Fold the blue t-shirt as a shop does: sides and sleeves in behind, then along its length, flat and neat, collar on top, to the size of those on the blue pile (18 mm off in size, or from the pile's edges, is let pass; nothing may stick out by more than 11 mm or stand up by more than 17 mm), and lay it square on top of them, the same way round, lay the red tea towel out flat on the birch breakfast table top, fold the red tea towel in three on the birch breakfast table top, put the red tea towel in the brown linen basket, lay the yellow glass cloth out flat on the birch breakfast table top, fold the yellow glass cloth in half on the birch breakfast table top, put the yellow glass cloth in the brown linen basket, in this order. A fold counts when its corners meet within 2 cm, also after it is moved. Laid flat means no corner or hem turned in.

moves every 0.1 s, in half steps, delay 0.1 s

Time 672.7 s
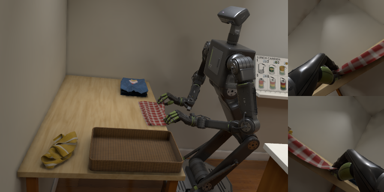C523 R553681658414550490450414494000t515536625i520550625m502549625r487547622l472549609e633650731 L561682596414550489549587506003t514464625i521446627m504448625r488452622l472452609e665653551

R500502500 L500502500t502479493
L500502500t502478492i499512495
R500500500 Lt503477492i498514495m501506498
L500500500t503476491m501506497
Lt503475490i497514494m501507496
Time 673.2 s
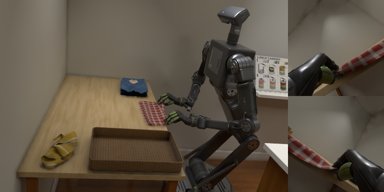C523 R553682658414550490450414494000t515535625i520550625m502550625r487547622l472549609e633651731 L561683596414550489549587506002t514464625i522447626m504448626r488451622l472452609e665653551

Lt503474490i498515494
Lt503473489m500507496
Lt504472489i499516494
Lt503471488i497517493m500508496
Lt504470487m501509496
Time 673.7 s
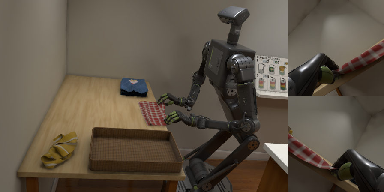C523 R553682658414550490450414494000t515535625i520550625m502550625r487547622l472549609e633650731 L562683596414550489549587506001t515463625i523447626m504447626r487451622l472452609e665653551

Lt505469487i500519492
Lt505468486
Lt505467485
Li496519492m500510495
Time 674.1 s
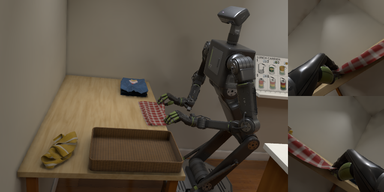C523 R553682658414550490450414494000t515535625i520550625m502550625r487547622l472549609e633650731 L562683596414550489549587506001t515463625i524447626m505447626r487451623l472452609e665653551

Lt504465484
Lt504465483i495519491m500511494
Li499521491
hold
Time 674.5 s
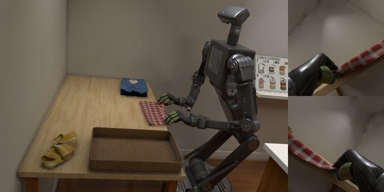C523 R553682658414550490450414494000t515535625i520550625m502550625r487547622l472549609e633650731 L562683596414550489549587506001t514462625i519446626m503447626r487451623l472452609e665653551

hold
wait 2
R498492500 L498494500502500498500
R496484499500500498500 L496486501501500496500
R494476499499500494500 L492476499501500494500
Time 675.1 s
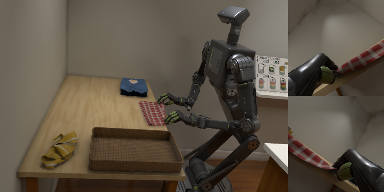C523 R553682658414550490450414494000t515535625i520550625m502550625r487547622l472549609e633650731 L561683596414550490550586506001t514462625i520446627m503447626r487451622l472452609e665653551

R490468499501498492500 L490468497501498494500
R486460498503498490500e488490518 L486460498501498492500
R481454497503498490500 L484456498500498488500
R479452497501498490500 L480454499502498488500
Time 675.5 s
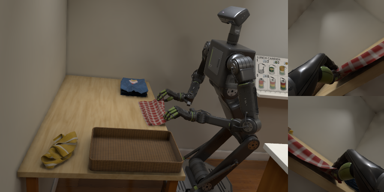C523 R551674658418556489444417492000t515535625i520550625m502549625r487547622l472549609e632649734 L559676596418556489555583507000t514462625i520446627m503447626r488451622l472452609e666652551

R475452498500500488500 L480456499502498488500
R475454496502500488500 L477456497502498488500
R473454496502498488500 L475456498502498488500
R471454496502498488500 L475458498502498488500
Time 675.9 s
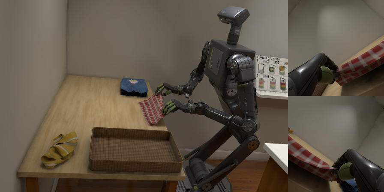C523 R547666657423562489438422492000t515535625i520550625m502549625r487547622l472549609e629648736 L555668595423563489562578509000t514462625i520446627m503447626r488451622l472452609e666653553

R471456496502498488500 L477460497501498490500
R471456496501498490500 L477460497501498490500
R471456496501498490500e457494498 L477460497503498490500
R469456496503498490500e451492499 L477460497503498490500
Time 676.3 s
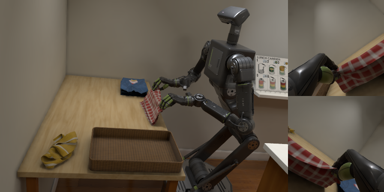C523 R541657656429569489432428489000t515535625i520550625m502549625r487547622l472549609e623647736 L551659595428569489568573511000t514462625i520446627m503447626r488451622l472452609e661655555

R469458496503498490500e453490497 L477462497501496490500
R469460496501496492500e455488497 L477464497501496492500
R469460496501496492500e453486499 L478464499503496492500
R469460498501496492500 L480464499503496492500
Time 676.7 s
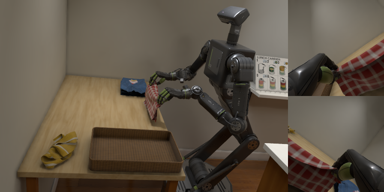C523 R534647656435575488427434487000t515536625i520550625m502549625r487547622l472549609e613645735 L545651594434575488573567514000t514462625i520446627m503447626r488451622l472452609e652657556

R471462498501496494500 L480466499501496492500
R475468498501496496500 L484472498501496494500
R480474499501496496500 L486478500501496496500
R486480498 L492484499
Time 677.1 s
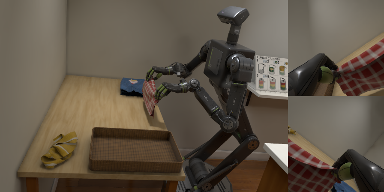C523 R529641655438578487424437484000t515536625i520550625m502549625r487547622l472549609e604642734 L541645594439578487576563516000t514462625i520446627m503447626r488451622l472452609e642658560

R490486499500498498500 L496488499500498498500
R496492499 L500492498
hold
hold
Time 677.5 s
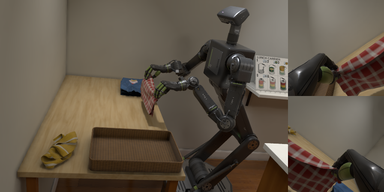C523 R526638655440579486423438483000t515536625i520550625m502549625r487547622l472549609e600640734 L540643594440579486577561517000t514462625i520446627m503447626r488451622l472452609e638658561

hold
hold
R504498499
R506498499 L504496499
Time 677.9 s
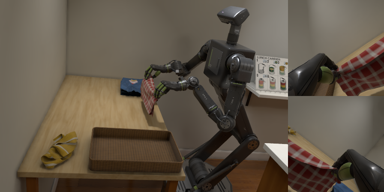C523 R526638655440579486423438483000t515536625i520550625m502549625r487547622l472549609e600640734 L540643594440579486577561517000t514462625i520446627m503447626r488451622l472452609e638658561

hold
hold
hold
hold
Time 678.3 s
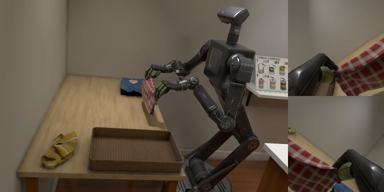C523 R526638655440579486423438483000t515536625i520550625m502549625r487547622l472549609e601640734 L540642594440579486577561517000t514462625i520446627m503447626r488451622l472452609e638658561

hold
hold
hold
hold
hold
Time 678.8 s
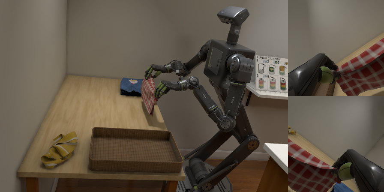C523 R526638655440579486423438483000t515536625i520550625m502549625r487547622l472549609e601640734 L540642594440579486577561517000t514462625i520446627m503447626r488451622l472452609e638658561

R500498498
R496494499 L500494500500498500500
R490488497502496498500 L498488500500496500500
R482480499502494498500 L494482501502494498500
R473474498502492498500 L490476499502492498500e464500519
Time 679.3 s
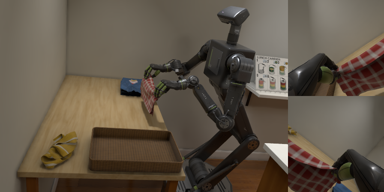C523 R525636654441579485423439481000t515536625i520550625m502549625r487547622l472549609e599640734 L539641594441579485577561519000t514462625i520446627m503447626r488451622l472452609e637658563

R465470495501490496500 L486470502502490498500e449494514
R459466494499488496500 L486468502501488496500e437488509
R455466495499486496500 L486468502501486496500e432484508
R455470495502484498500 L486470504501484496500e435482510
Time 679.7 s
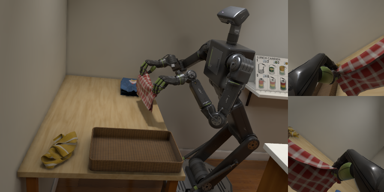C523 R518631654444581482423441475000t515536625i520550625m502549625r487547622l472549609e592634735 L537636595443581482577559525000t514462625i520446627m503447626r488451622l472452609e627657566

R454472493502484498500 L484474504500482498500e444484520
R454476491500484498500 L485478506500482498500
R452484491500482500500 L485484508500484500500
R450488491500480500500 L485488508500482500500
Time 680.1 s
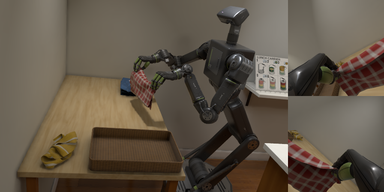C523 R507626652448582476425443466000t515536625i520550625m502549625r487547622l472549609e585627736 L533631596448582476574557534000t514462625i520446627m503447626r488451622l472452609e615654570

R450492489498480500500 L485492508500480500500
R450492489498482500500 L485492508500480500500
R452494487500482500500 L485494510500482500500
R454494487500482500500 L485496510500482500500
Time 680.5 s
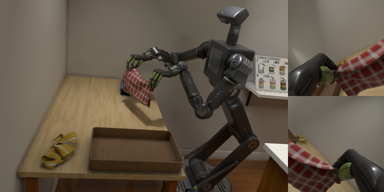C523 R495624649453582468431443455000t515536625i520550625m502549625r487547622l472549609e579621735 L529629598453582468568557546000t514462625i520446627m503447626r488451622l472452609e609652579

R458496486500482500500e469460492 L487498510500482500500e473484524
R460496488500482502500 L489496510500482502500e470482517
R466496489500484502500 L491496509500484502500e471482512
R474496490498488500500 L493496507500488500500e475484508
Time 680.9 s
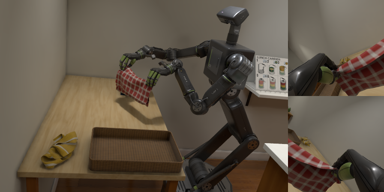C523 R485624647457582463438443446000t515536625i520550625m502549625r487547622l472549609e572613733 L526629600457582462561558554000t514462625i520446627m503447626r488451622l472452609e604649584

R483494492498492500500 L497496505502492500500e478484503
R489496494500494500500 L498498502502494500500e484488498
hold
R502496498
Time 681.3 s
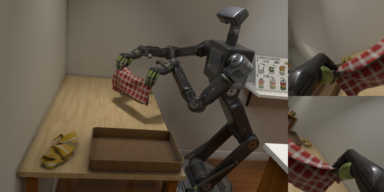C523 R481624645460582460442443442000t515536625i520550626m502548625r487547622l472549609e569609731 L525629601459582460558557558000t514462625i520446627m503447626r488451622l472452609e599646585

hold
hold
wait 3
R503498495
hold
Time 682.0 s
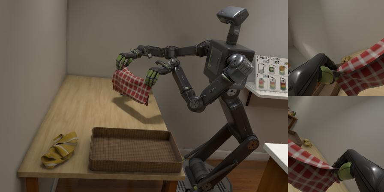C523 R481624646460582460442443442000t516536625i520550626m502548625r487547622l472549609e569608731 L525629601459582460558557558000t514462625i520446627m503447626r488451622l472452609e599646585

hold
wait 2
B501500502
B504500508
B508500518
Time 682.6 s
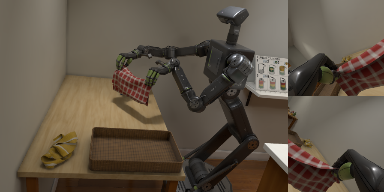C523 R481624645460582460442443442000t516536625i520550626m502548625r487547622l472549609e569609730 L525629601459582460558557558000t514462625i520446627m503447626r488451622l472452609e599646585

B513500529
B518500540
B523500549
B526500558
